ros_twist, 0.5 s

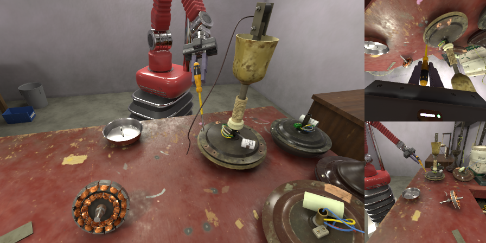R 436 469 223, 75 37 -55, -22 92 32, 23. Camera 1030 728 479, -73 -39 -57, -50 87 4

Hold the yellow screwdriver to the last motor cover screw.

twist: {linear: {x: 0.015, y: -0.002, z: 0.002}, angular: {x: -0.03, y: 0.01, z: 0.18}}
gripper: {position: 0.000}
